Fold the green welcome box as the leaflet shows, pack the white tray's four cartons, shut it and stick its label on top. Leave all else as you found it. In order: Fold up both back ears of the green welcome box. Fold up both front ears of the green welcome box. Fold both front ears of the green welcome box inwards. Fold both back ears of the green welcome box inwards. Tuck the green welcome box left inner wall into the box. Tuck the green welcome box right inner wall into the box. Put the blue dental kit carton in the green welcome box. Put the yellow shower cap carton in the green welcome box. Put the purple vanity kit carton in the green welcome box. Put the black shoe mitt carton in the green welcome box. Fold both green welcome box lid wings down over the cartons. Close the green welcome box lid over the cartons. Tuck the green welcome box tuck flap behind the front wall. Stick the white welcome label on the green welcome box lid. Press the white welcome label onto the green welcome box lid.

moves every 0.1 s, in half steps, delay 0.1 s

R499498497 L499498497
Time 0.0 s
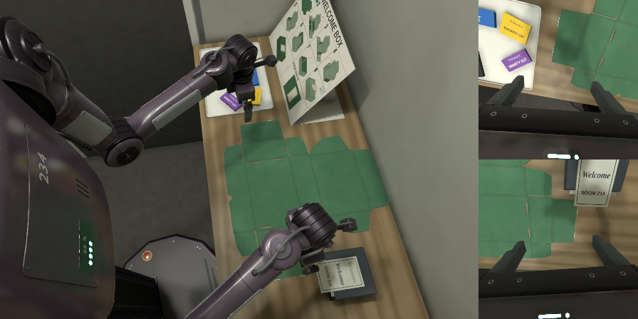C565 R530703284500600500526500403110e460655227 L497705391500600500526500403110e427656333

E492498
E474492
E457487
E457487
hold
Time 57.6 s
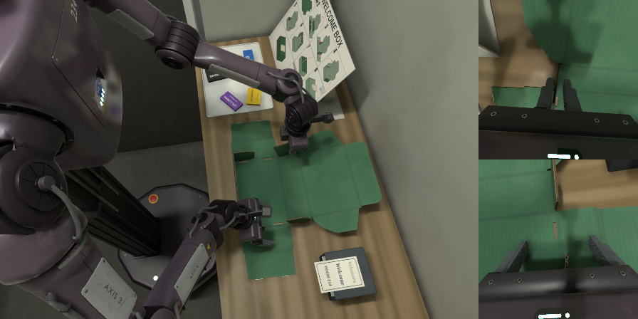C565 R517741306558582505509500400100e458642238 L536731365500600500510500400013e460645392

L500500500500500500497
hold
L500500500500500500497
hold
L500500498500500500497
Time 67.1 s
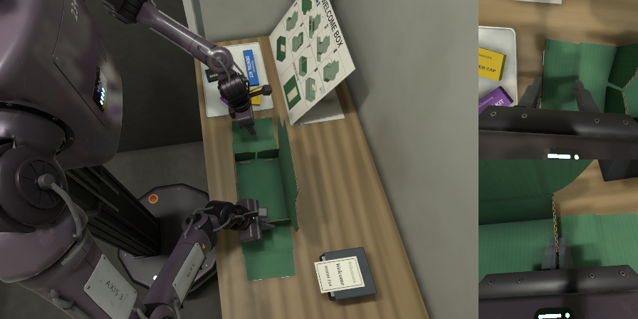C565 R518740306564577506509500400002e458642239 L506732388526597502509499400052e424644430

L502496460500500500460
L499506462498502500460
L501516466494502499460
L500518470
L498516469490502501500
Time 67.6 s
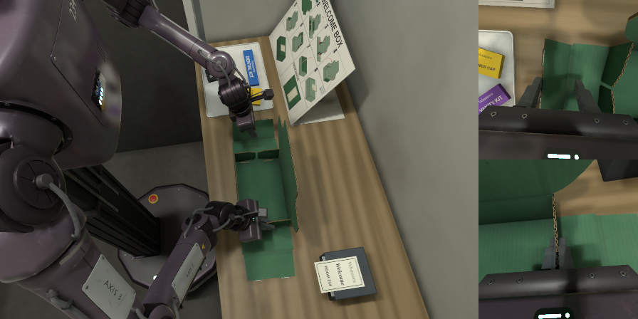C565 R518740305564576505508500400002e458642238 L506731385526596507510505401050e426645428

L497516467488502500460
L495522463486504500471
hold
hold
hold
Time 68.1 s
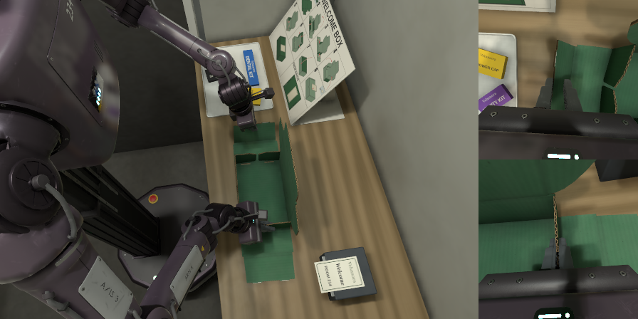C565 R518740304564576505508500400003e458642238 L507728386527596508510506401011e426645428

hold
hold
hold
hold
L492534511501498504516
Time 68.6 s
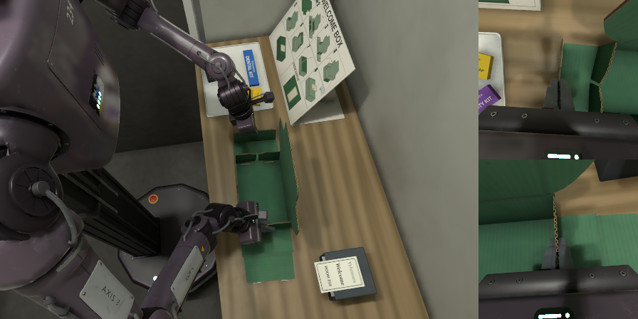C565 R518740304564576505508500400003e458642238 L507728380528596502508499400002e425646428

hold
hold
hold
L504500503
hold
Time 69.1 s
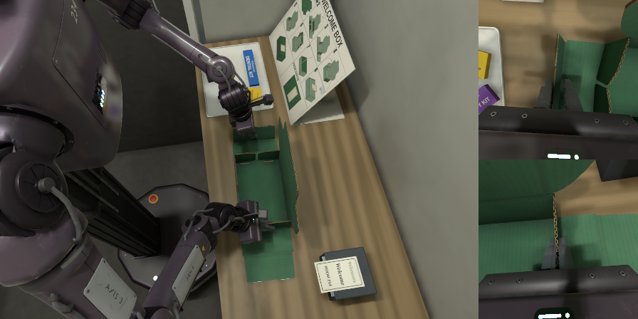C565 R518740305564577505508500400003e458642238 L506733382526597503509500400018e426646428

hold
hold
hold
hold
hold
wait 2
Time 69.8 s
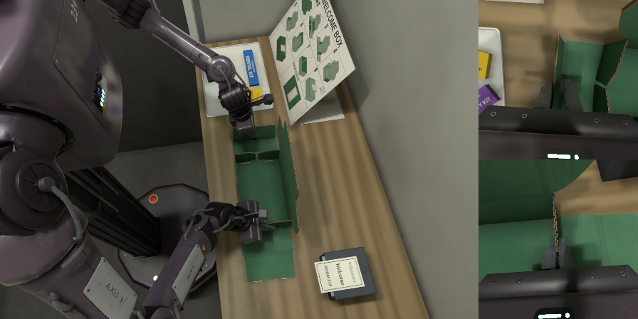C565 R518740305564577505508500400003e458642238 L506732382526597503509500400018e426646428

L498502502
hold
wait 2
L501500494
L502500488500500500482
L501498490
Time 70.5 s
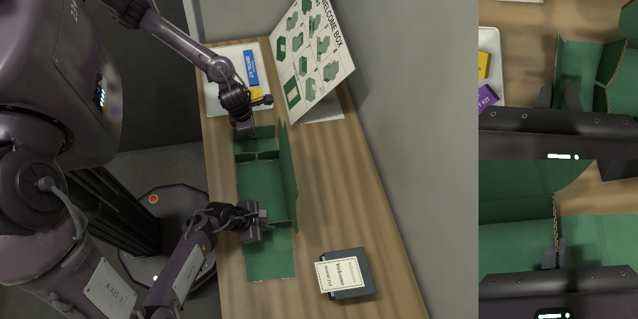C565 R518740305564577505508500400003e458642238 L506733381526597503509500400018e426646428

hold
hold
hold
hold
hold
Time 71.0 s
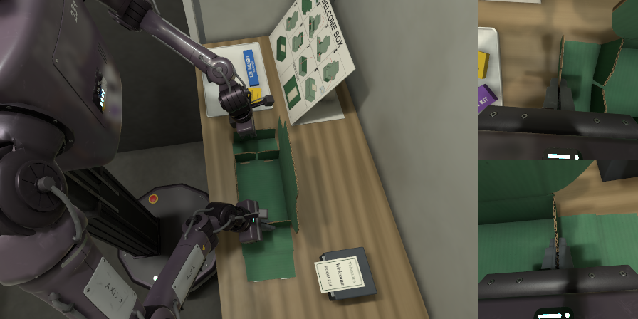C565 R518740305564577505508500400003e458642238 L506732380526597503509501400002e426646427

L500492500
L500482498
L501472496
L501466492498500500500
L500460484
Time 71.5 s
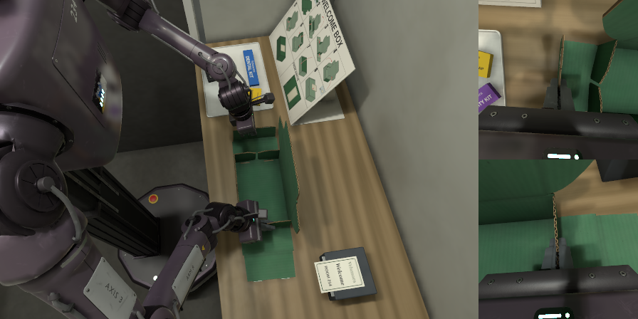C565 R518740305565576506509501400003e458642238 L506727379526597503509501400002e425647427

L501458476
L503460468
L503464464
L504470460
L504476458
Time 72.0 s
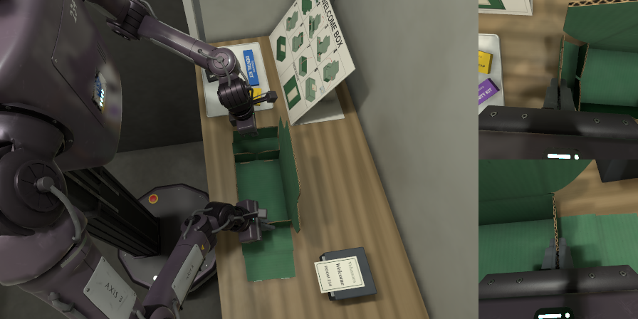C565 R518739305565576505508500400003e458642238 L507718372526597503509500400002e425649422

L504482460e515508478
L503488466
L503494476
L502496486498500500538
hold
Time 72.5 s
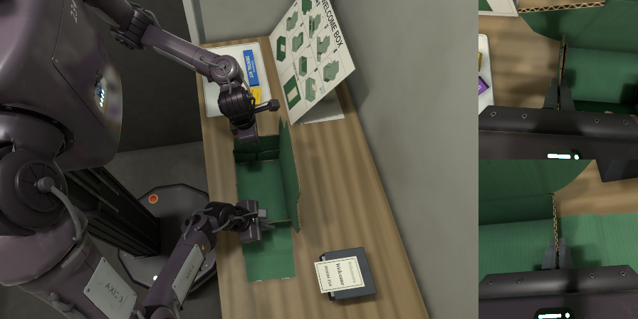C565 R518739305565576506508500400002e458642238 L508714364525597503509500400002e427652416

L500498498
hold
hold
hold
L499498506
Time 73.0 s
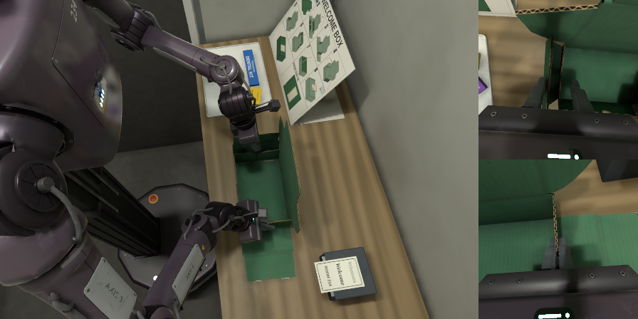C565 R518740305564576505508500400003e458642238 L508714363526597502509500400040e427652415

L497484522
L494472542500500500490
L492474555494500499500
L493484566486500498500
L494496570480500499500
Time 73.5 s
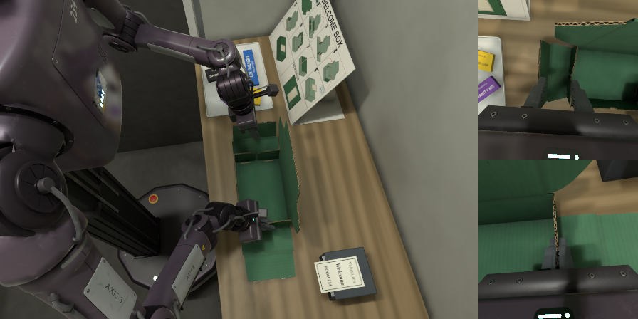C565 R518740305564576505508500400002e458642238 L507709373526597499509496400035e422653415

L494506568478500499500e471486532
L493510562480500499500
L494508554482500499500
L496504532488500498500
hold
